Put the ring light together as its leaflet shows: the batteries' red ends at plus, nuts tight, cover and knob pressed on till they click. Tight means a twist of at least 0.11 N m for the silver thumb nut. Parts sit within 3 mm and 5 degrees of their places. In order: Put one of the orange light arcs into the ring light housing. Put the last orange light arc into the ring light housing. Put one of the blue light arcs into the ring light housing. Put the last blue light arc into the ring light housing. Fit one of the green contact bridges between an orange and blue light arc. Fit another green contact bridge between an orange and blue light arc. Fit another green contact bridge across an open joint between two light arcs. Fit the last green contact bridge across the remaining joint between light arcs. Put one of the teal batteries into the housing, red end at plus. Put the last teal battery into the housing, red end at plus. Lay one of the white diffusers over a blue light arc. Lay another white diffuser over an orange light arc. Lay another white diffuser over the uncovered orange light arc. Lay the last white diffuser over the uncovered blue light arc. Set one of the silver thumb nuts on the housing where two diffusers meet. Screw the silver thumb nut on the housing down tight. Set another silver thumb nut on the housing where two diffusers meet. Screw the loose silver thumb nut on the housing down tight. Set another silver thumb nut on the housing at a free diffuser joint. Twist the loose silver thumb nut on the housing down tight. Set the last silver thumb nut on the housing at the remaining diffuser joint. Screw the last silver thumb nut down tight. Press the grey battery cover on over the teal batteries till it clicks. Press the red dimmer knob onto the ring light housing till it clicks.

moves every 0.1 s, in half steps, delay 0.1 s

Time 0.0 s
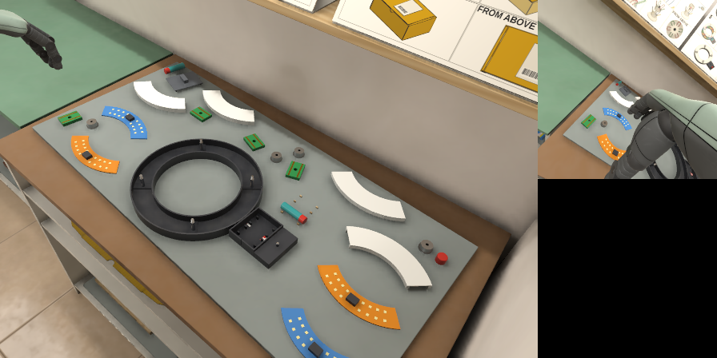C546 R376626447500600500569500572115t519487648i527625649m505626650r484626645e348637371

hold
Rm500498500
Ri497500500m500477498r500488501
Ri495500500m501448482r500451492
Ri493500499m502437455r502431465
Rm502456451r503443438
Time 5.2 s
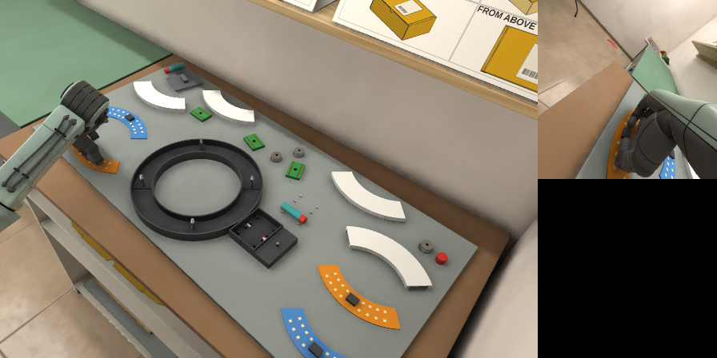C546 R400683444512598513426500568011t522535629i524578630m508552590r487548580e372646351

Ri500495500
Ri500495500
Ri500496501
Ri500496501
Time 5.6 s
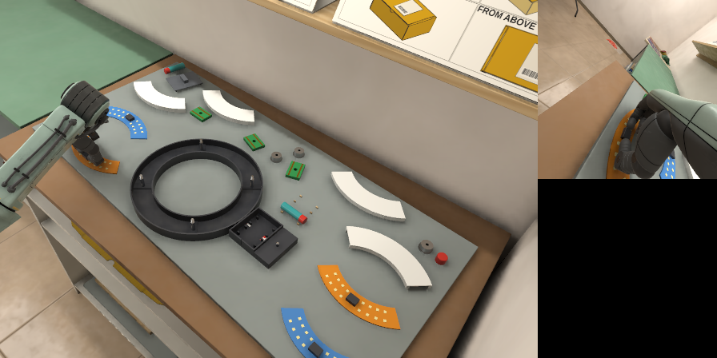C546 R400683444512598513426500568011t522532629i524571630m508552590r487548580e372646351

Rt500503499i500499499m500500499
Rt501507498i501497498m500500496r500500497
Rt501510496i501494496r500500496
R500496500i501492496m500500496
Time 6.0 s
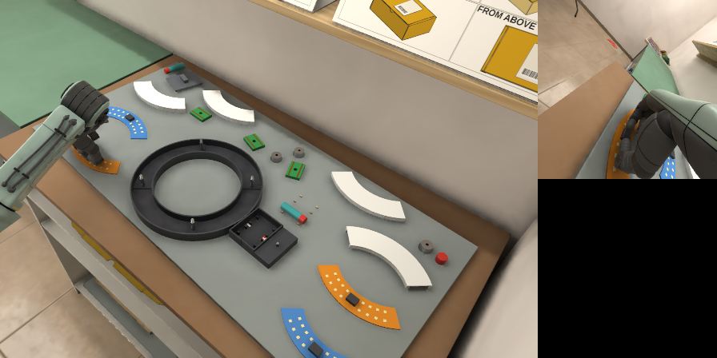C546 R400683444512598513426500568008t523535629i524571630m508553587r487549578e372646351

R500488500t500509497i502490496m500500496r500500497
R503466497t500506497i502490496m500500496r500500497
R511440489502500499500t499503498i501493497m500500496r500500497
R530432472503500497500t500502498i501494497m500500496r500500497
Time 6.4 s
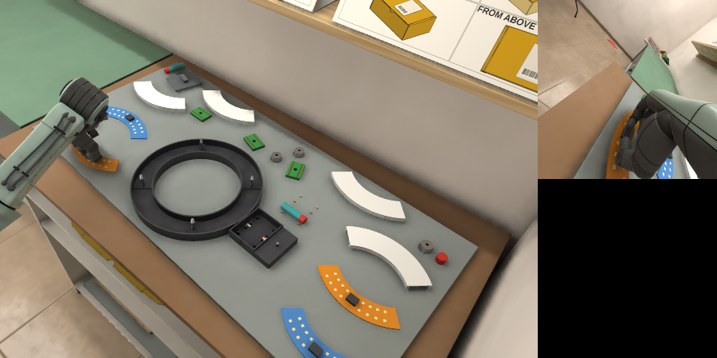C546 R400678444512598513426500568007t523536629i525571631m508553582r487549574e373646351

R553444448505500496500t500503498i501493497m500500496r500501497
R574464429507500495500t500504497i502492496m500500497r500501497
R588486415506502493500t500505497m500501497r500501497
R594498409506502493500t500506497i502490495
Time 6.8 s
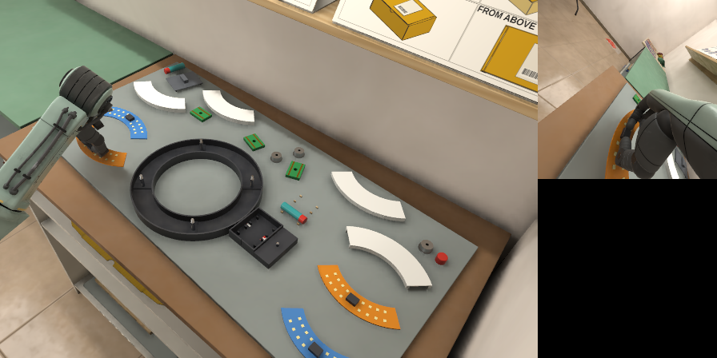C546 R414667431516597518427500568007t523536629i525571631m508553578r487550570e380647344

R596502408508500493500t500507496r499501498
R594502409508500493500t500508496i501489494r499502499
R591502412505502492500
R580504423505502492500
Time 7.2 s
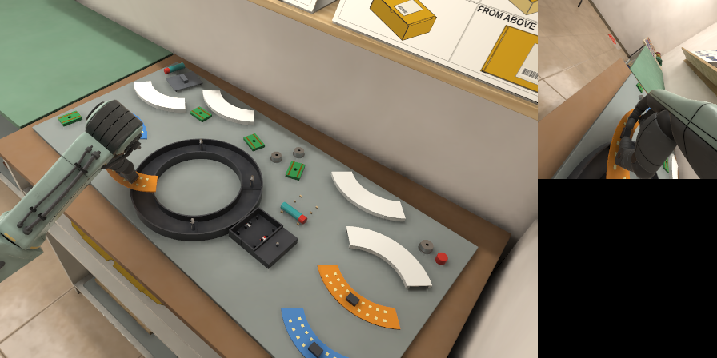C546 R435667411522595524427499569007t523536629i524571631m508554576r486551568e387649332

R566510437504500494500
R546516457503500497500
R524522478t500505497i502492496
R509522490t499504498i501493497
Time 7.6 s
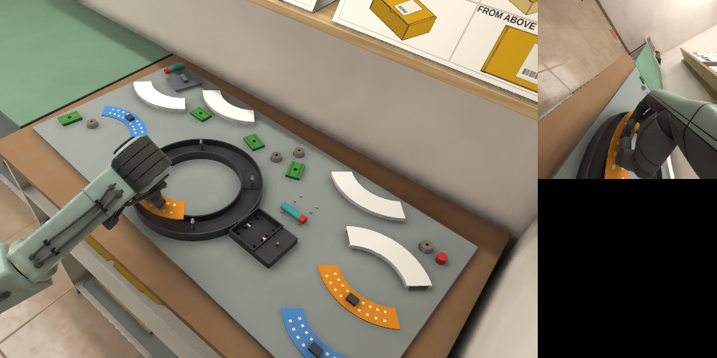C546 R447669400525593528427499569007t523536629i524571631m508554576r486552568e391649327

R501512497t499502498i501494497
R500504500499500498500
hold
R498500501
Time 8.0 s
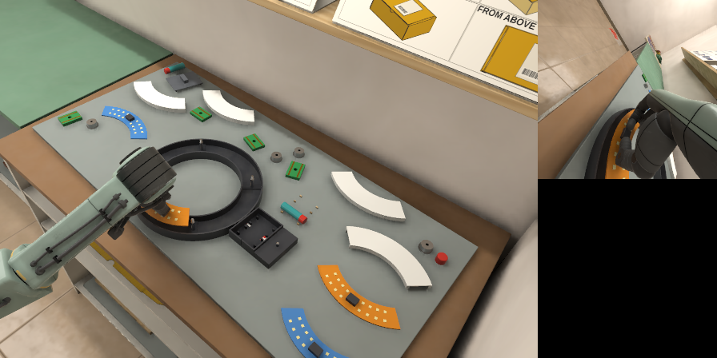C546 R448673398526593527427500569007t522536629i524571631m508554576r486552568e390650326

hold
hold
hold
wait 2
R498510501499500503500
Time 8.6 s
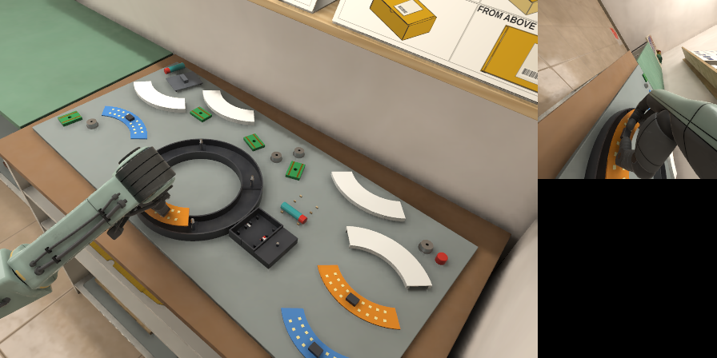C546 R448673399526593527427500569007t522536629i524571631m508554576r486552568e390650326

R497518499497498503500
R498516501
R500510500
R499510498
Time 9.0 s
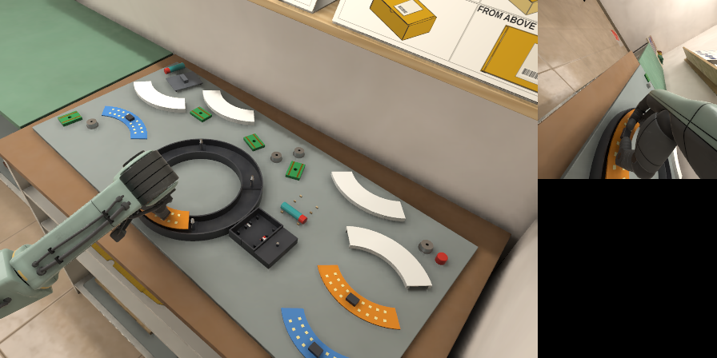C546 R448676399524594526427500568007t522536629i524571631m508554576r486552568e390650326

R497512497
R497512497
R499510498498500501500
R503508501492500507500
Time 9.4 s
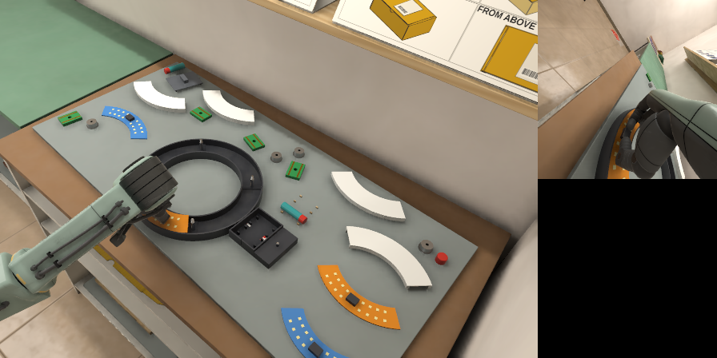C546 R447679398524594526427500568007t522536629i524571631m508554576r486552568e389651325

R503508503486500514500
R503510503482500515500i501493496
R501510504484500515500
R501506504489500511500t500503498
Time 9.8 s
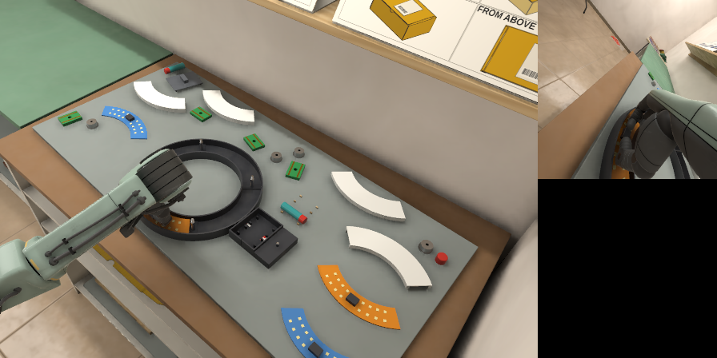C546 R447681398513598515427500568008t522535629i524571631m508554576r486552568e395645330

R500504500494502507500t499502499
R500500500497502503500
R500500500498500501500
Rt500502498
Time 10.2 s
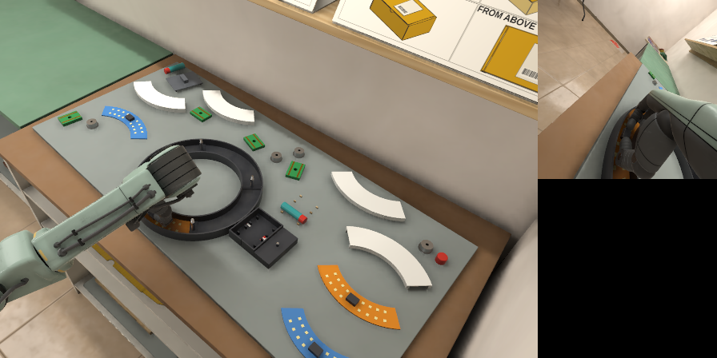C546 R447682398510599511427500569008t522535630i524571631m508554576r486552568e396643331

hold
Rt500502499i501495498
Rt500501500i500498499
Rt500499500i500501500
hold
Rt500499500i500501500
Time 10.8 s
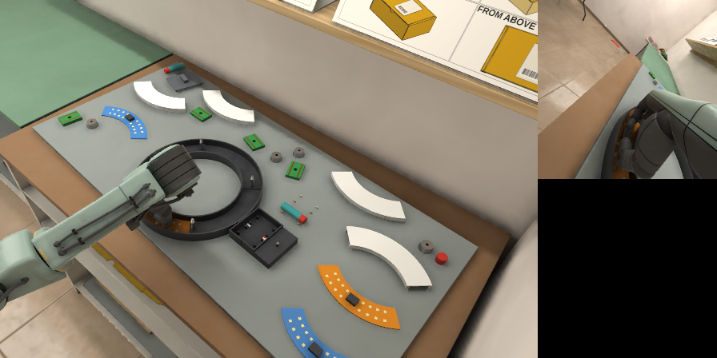C546 R447682398510599511427500568010t522534630i524573631m508554576r486552568e396643331

Rt500499500
Rt500496500i500503499
Rt500492501i499508499m500499504r500499503
Rt500496499m500499508r500499506
Rt500500499m500498509r500499506
Rt500503499m500500507r500499506
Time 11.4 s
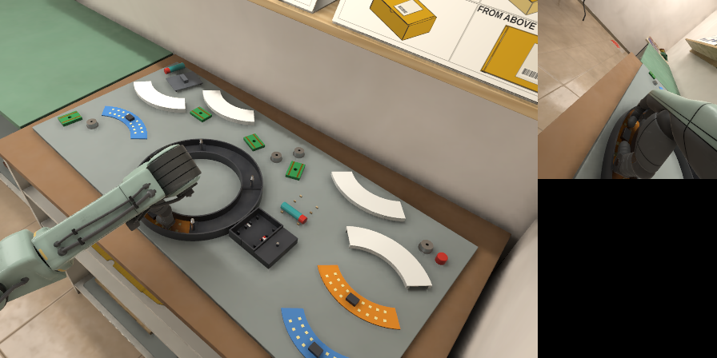C546 R447682398510599511427500568019t522528629i523580630m508552582r486551572e396643331

R500490500t500503500m500500505r500498505
R500478500t500502500r501498505
R500458500m500500502
R500446500
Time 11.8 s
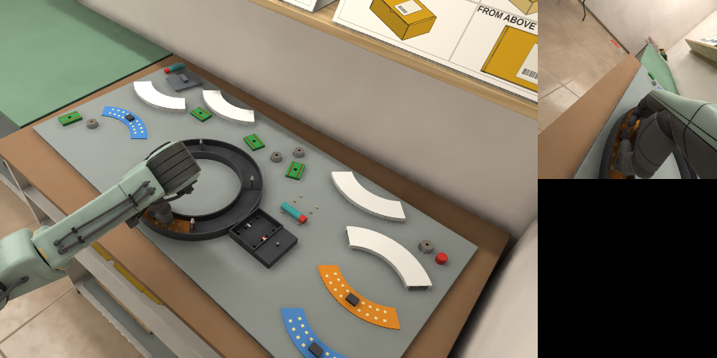C546 R447678398510599511427500568016t522531629i523581630m508552589r487548579e397642332

R500454500
R500474500
R500490500
hold
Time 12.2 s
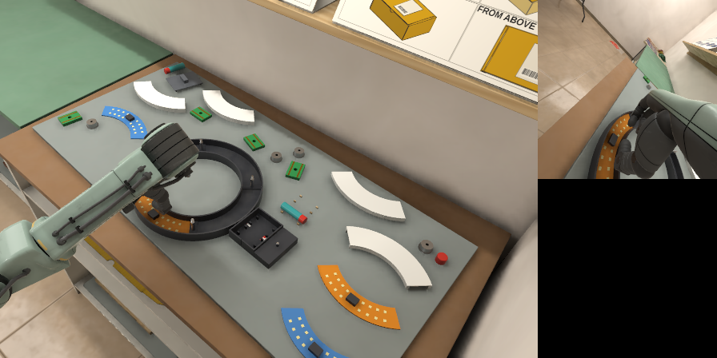C546 R447670398510599511427500568016t522531629i523581630m508552589r487548580e398640332

hold
B502500503
B508500510
B518500521
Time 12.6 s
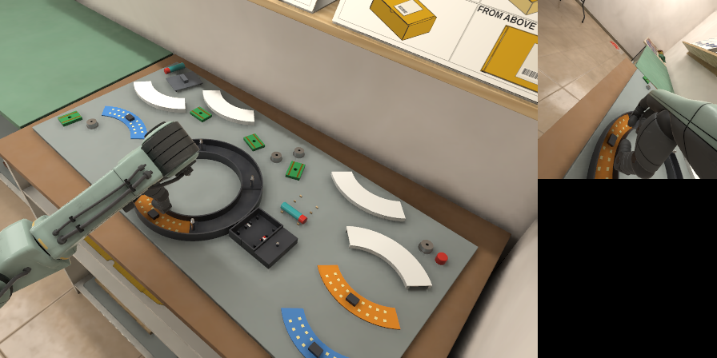C546 R447670399510599511427500568016t522531629i523581630m508552589r487548580e398640334

B527501531
R500504506 B534501541
B540502548
B546502554
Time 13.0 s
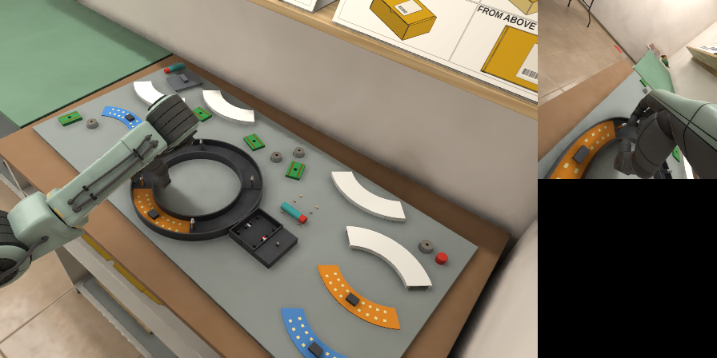C546 R442670422509599512420500560016t522531629i523581630m508552589r487548580e400640355

R499500503 B550503558
B552503561
B552503560
B550503558
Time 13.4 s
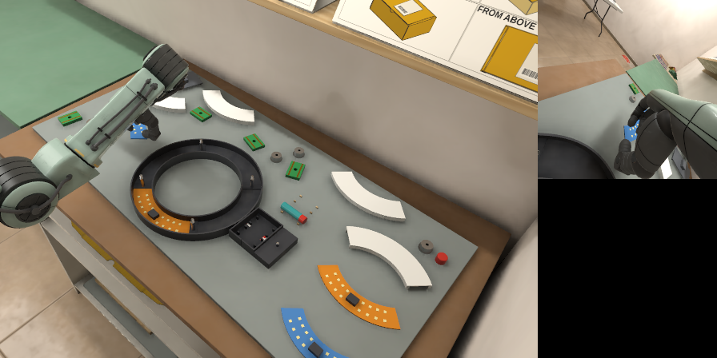C546 R427670461506599513410500544016t522531629i523581630m508552589r487548580e399640387

B546503555
B542502549
B536502541
B529501533
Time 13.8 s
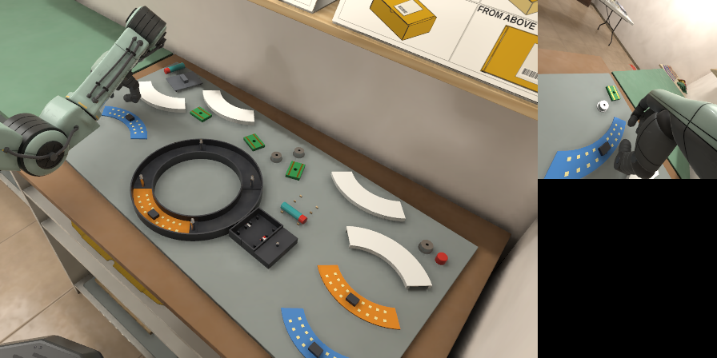C546 R408670492504599514404500529016t522531629i523581630m508552589r487548580e393640413

R501498497 B520501523
B511501513
R502496495
hold
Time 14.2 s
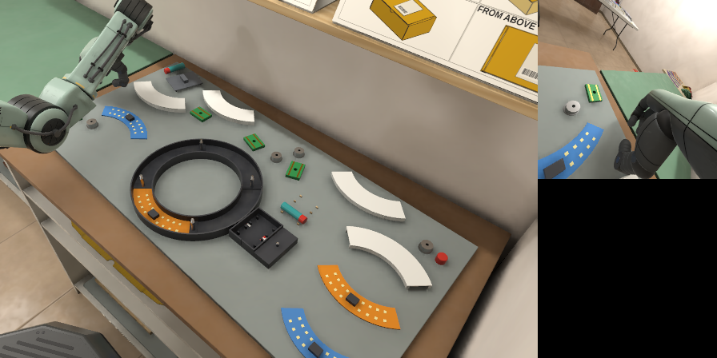C546 R400670502503599514403500523016t522531629i523581630m508552589r487548580e390640420

hold
hold
hold
hold
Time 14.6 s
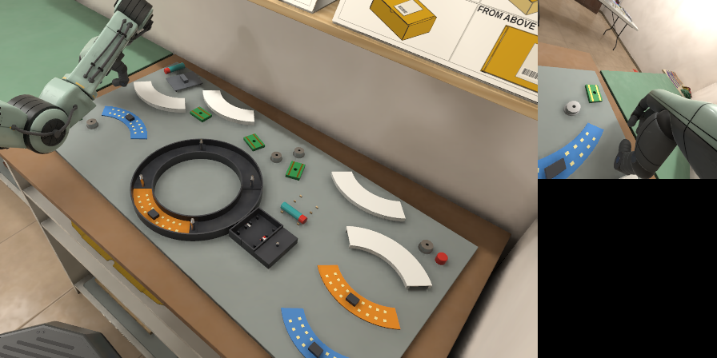C546 R400670502503599515403500523016t522531629i523581630m508552589r487548580e391640420

hold
R505500496500504500500t500499500i500501500
R514500492500508500500
R534500483500520500500
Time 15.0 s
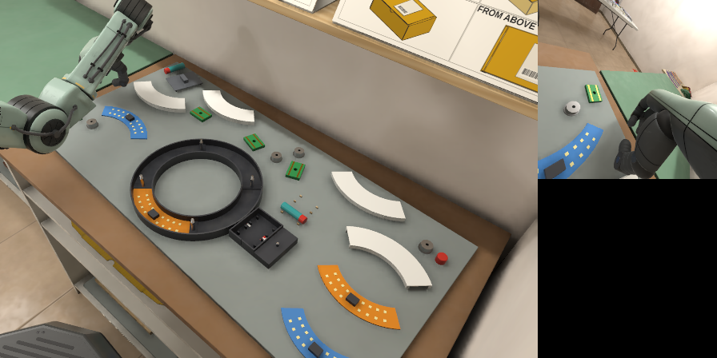C546 R401670501503599515403500525016t522531629i523582630m508552589r487548580e391641419

R554500473498534501500
R572500464498544501500
R584500457498548501500
R589500453498550501500
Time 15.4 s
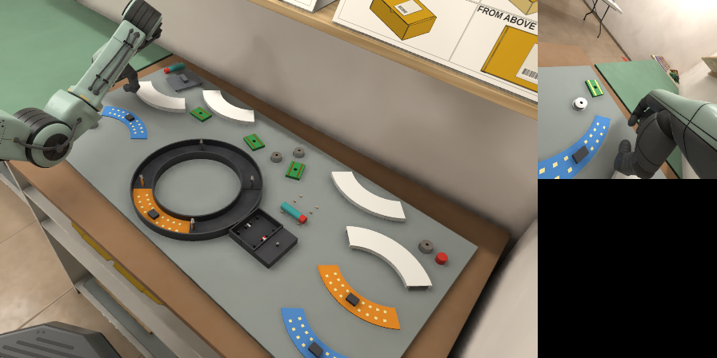C546 R415670495507599512414500551017t522531629i523582630m508552589r487548580e395646410

R590500451498550501500
R592500450498552501500
R593502447498552501500
R595500445500550500500
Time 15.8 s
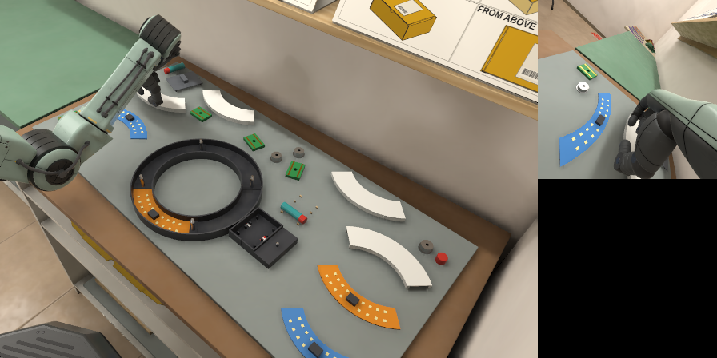C546 R435670483509599507440499580017t522531629i523582630m508552589r487548580e400650400

R595500440500550500500
R595500436498552501500
R595500434498552501500
R594500432498550501500
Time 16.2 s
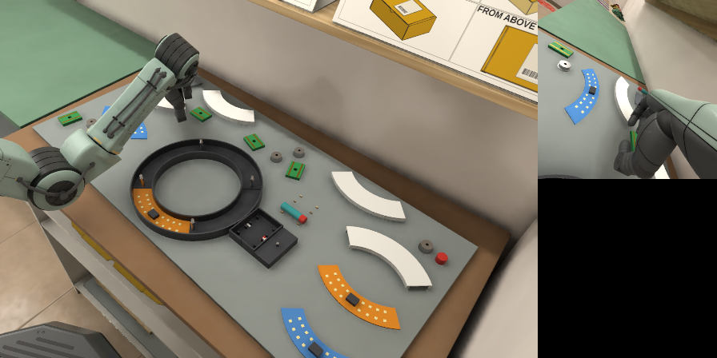C546 R457670470510599503476499597017t522531629i523582630m508552589r487548580e404653391

R595500428498550501500
R593500424500552500500
R592498420500552500500
R587498420500550500500
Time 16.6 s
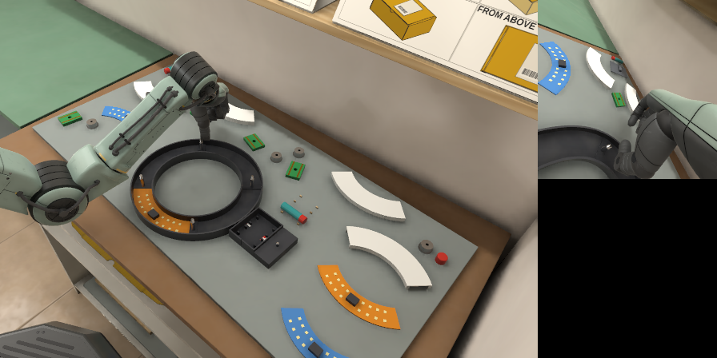C546 R475670455508600500511499599017t522531629i523582630m508552589r487548580e408653385

R587500418500550500500
R583500415498552501500
R580498412498552501500
R577498411500552500500
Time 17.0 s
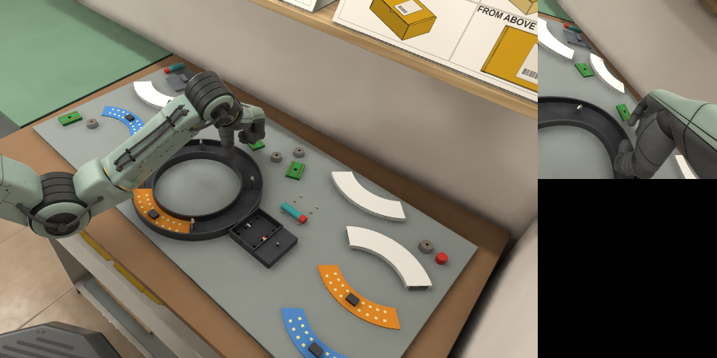C546 R497670434505600497553500585017t522531629i523582630m508552589r487548580e413653377

R573500410500550500500
R570500409500550500500
R566500409500552500500
R562500410499552498500
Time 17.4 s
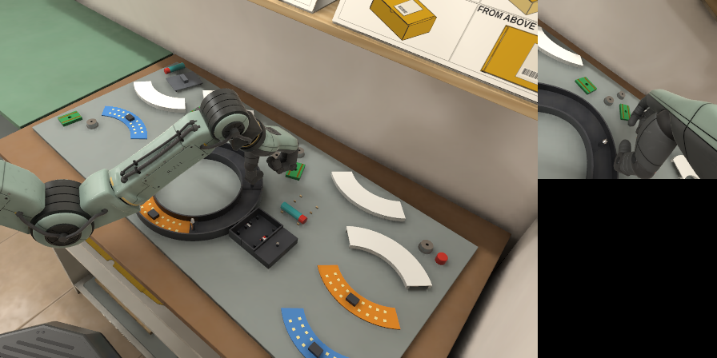C546 R513670413502600497582500557017t522531629i523582630m508552589r487548580e417651371

R560500411499552498500
R556498410500552500500
R554500411500550500500
R551500414499550498500
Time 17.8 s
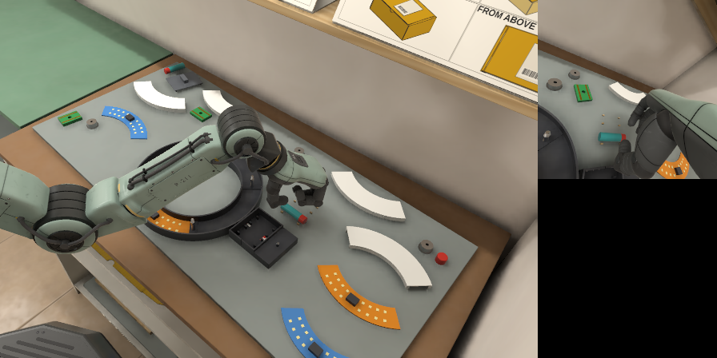C546 R526670393500600497598500521017t522531629i523582630m508552589r487548580e422648366

R547500416499552498500
R545500416500552500500
R543498417500550500500
R542498420499552498500
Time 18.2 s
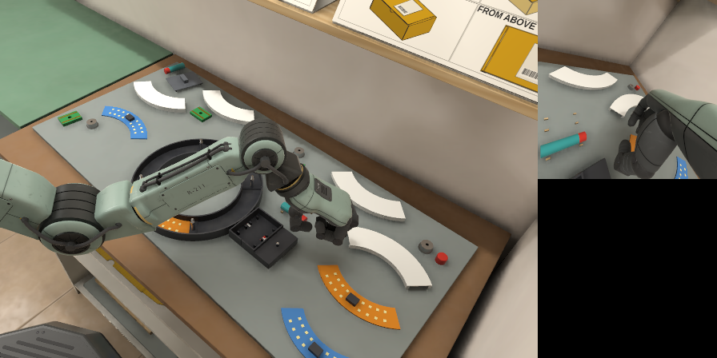C546 R536670373499600499598501481017t522531629i523582630m508552589r487548580e428642363

R540500420499552498500
R538500426499550498500
R534500432499546498500
R527508447499536498500
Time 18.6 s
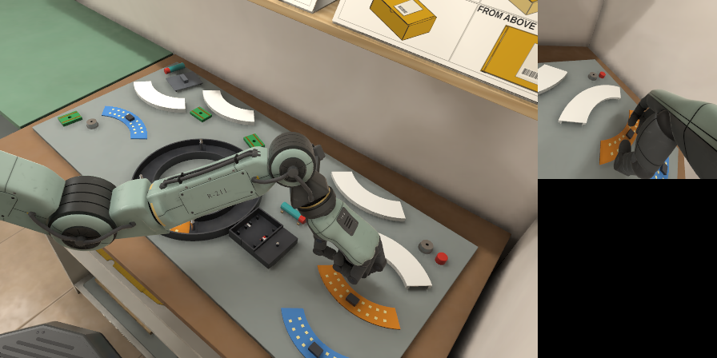C546 R545670356499600500583501445017t522531629i523582630m508552589r487548580e436633360

R519518465499526498500
R512526481499514498500
R504528494498506501500
R500520500
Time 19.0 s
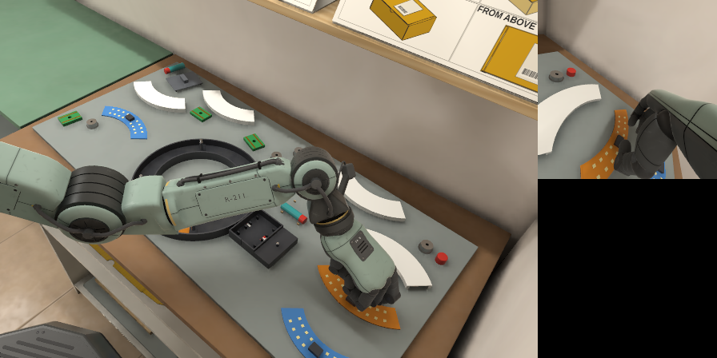C546 R549675348500600501573500431017t522531629i523582630m508552589r487548580e439628359

R501510502499500498500
R500504500
hold
hold
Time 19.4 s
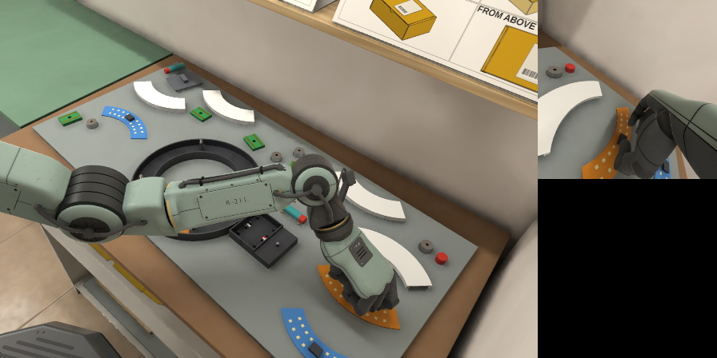C546 R549677349500600500572500431017t522531629i523582630m508552589r487548580e439629359

hold
R499508503
R499518503
R499526503
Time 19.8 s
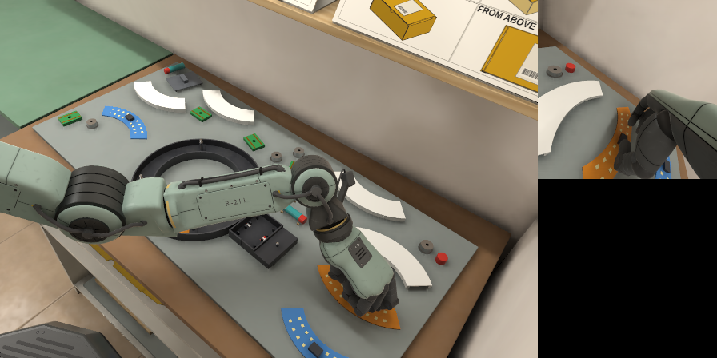C546 R549678349500600500573500431017t522531629i523582630m508552589r487548580e439629359

R500530500
R500524500
R500510500
R500502500500500500500
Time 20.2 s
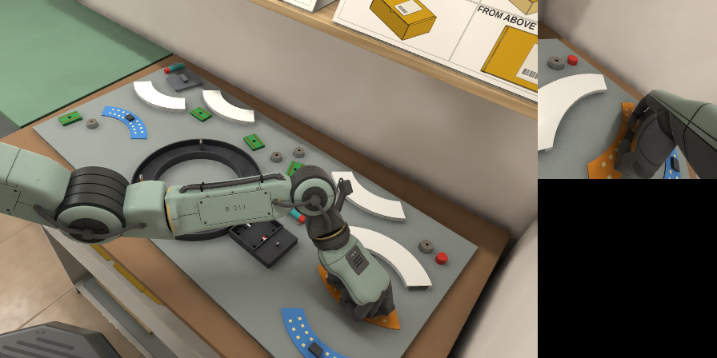C546 R549684349500600500573500431017t522531629i523582630m508552589r487548580e438630359

hold
R500500500
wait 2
Rt500502500i500498500
Rt500505500i500495500
hold
Ri501495500
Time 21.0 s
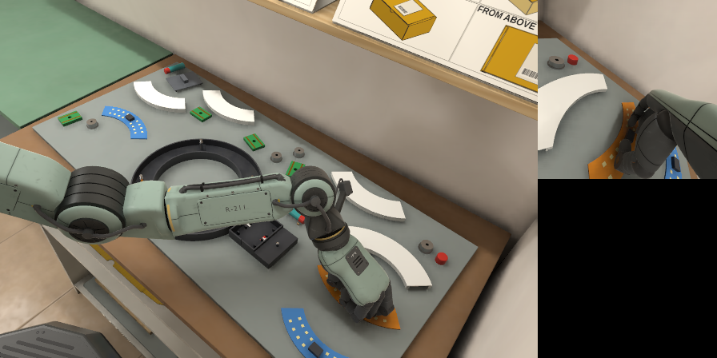C546 R549684349500600500573500431012t522534629i523579630m508552589r487548580e438629359

Rt500502500i501495500
Ri501495500
Ri499500500
Rt500501498i500498498m500500499r500500499
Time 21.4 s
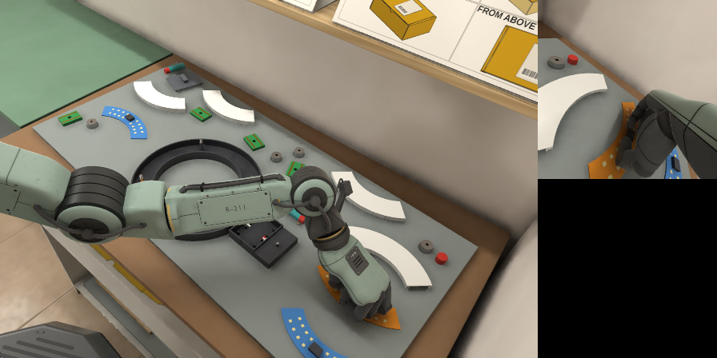C546 R549684349500600500573500431008t522536629i524574631m508552589r487548580e438629359

Rt501505497i501494497m500500497r500500497
Rt501508496i502491496m500500496r500500496
R500498500t501507497m500500496r500500496
R500490500t500509497i501491497m500500496r500500496
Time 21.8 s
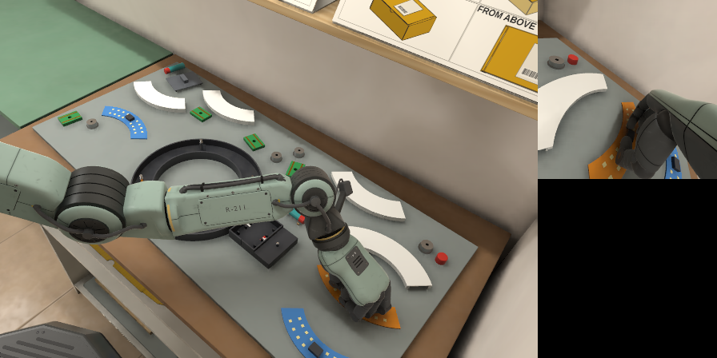C546 R549684349500600500573500431006t523537628i524573630m508552585r487548576e438629359

R498476501t501509497m500500496r500500497
R498452505500496500500m500500496r500500497
R493434511501490502500m500500496r500501497
R483436523499476503500
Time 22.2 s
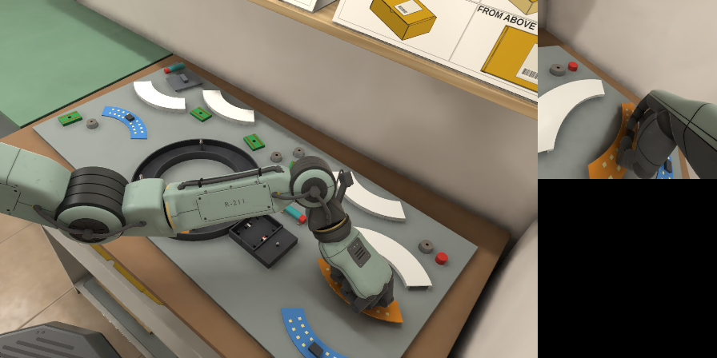C546 R549676350500600500574500433006t522537628i524573631m508552581r487548572e438630359

R476452537498464501500m500501497r499501497
R469474548499454503500
R467490553497450503500
R466500556497448503500i502491495m500501498r500502499
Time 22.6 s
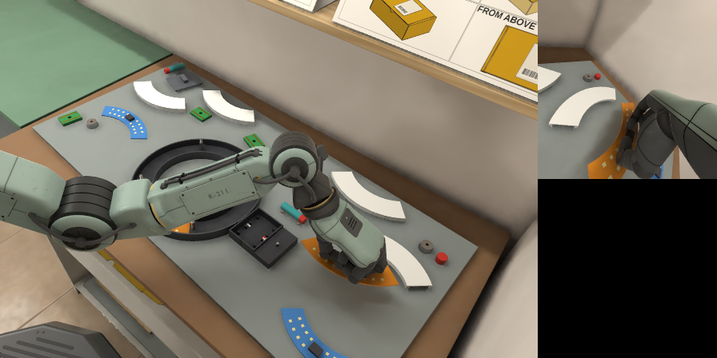C546 R542667360500600498592500461007t522537628i524573631m508553577r486550568e432638360

R464502558499446503500
R464502557498446501500
R465502554498448501500
R466500556498448501500
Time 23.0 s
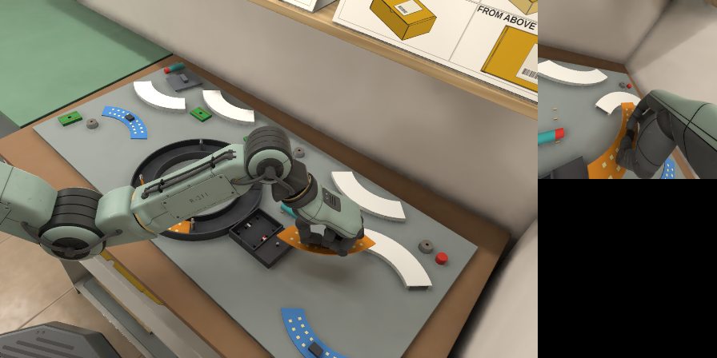C546 R535667372501600495600499501007t523537628i524573630m508554575r486551568e426645361

R466500556498446501500
R463502555501446502500
R463502555501448502500
R466500556498448501500
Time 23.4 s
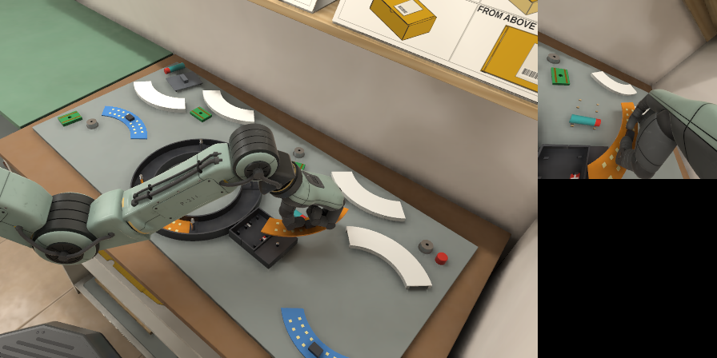C546 R527667384503600494591500541007t523537628i524573630m508554575r486551568e423647361

R466502556498446501500
R464502557500446500500
R463502555500448500500
R465500554500448500500
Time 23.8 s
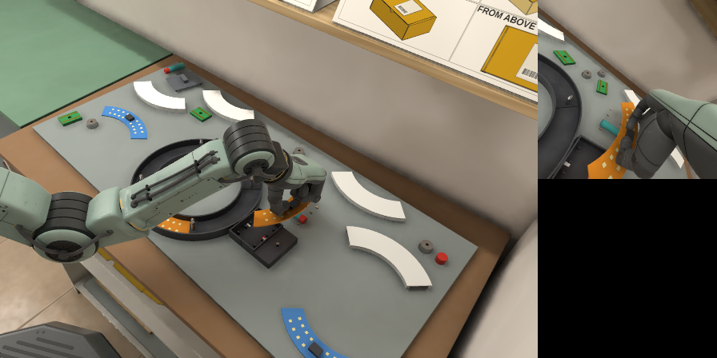C546 R519667396507600493568500574007t523537628i524573630m508554575r486551568e422648363

R465500554500448500500
R463502555499446498500
R464502557499446498500
R465500554500448500500
